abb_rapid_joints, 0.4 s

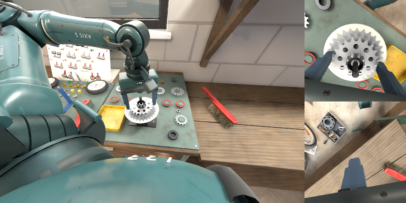R joints 134 62 -109 117 -63 99 -127, 361 -268 194, 0 0 -100, 0 100 0, 0. L joints 133 63 -114 137 -67 87 -64, 293 222 121, 0 0 -100, -72 69 0, 87. Torso joints 291. Base. Head 33 45. Camera 97 45 391, 59 39 -71, 55 -84 0
T_ROB_R: MoveAbsJ [134.0,62.0,-108.9,116.7,-63.0,99.4,-126.7], vmax, fine, tool0;
T_ROB_R: g_MoveTo 0.0;
T_ROB_L: MoveAbsJ [133.2,62.7,-114.4,137.2,-66.6,86.7,-64.1], vmax, fine, tool0;
T_ROB_L: g_MoveTo 86.8;
Set_torso [291.0];
Set_base [0.0,0.0,0.0];
Set_head [33.2,45.0];

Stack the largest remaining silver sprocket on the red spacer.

T_ROB_R: MoveAbsJ [134.1,62.0,-108.9,116.6,-63.0,99.5,-126.7], vmax, fine, tool0;
T_ROB_L: MoveAbsJ [134.1,62.5,-117.1,137.7,-67.7,85.0,-64.2], vmax, fine, tool0;
T_ROB_L: g_MoveTo 76.1;
Set_base [-0.1,0.0,0.0];
Set_head [33.1,45.0];
